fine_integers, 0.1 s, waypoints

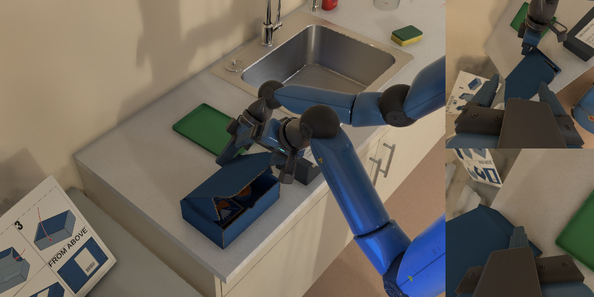R 675 -55 71, 35 63 -70, 53 -75 -41, 0. L 535 16 242, 64 -16 -75, -75 -33 -57, 85. Base. Camera 189 737 1049, 37 -60 -71, -87 -49 -3
67507,-5461,7131,-23965,-5656,-6956,0,53462,1617,24235,-21594,16267,-9431,8467,0,0,0

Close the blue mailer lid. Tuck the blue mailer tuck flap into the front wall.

67565,-5468,6936,-23965,-5652,-6918,0,51690,2050,20189,-21585,16218,-9528,8550,30,29,-3
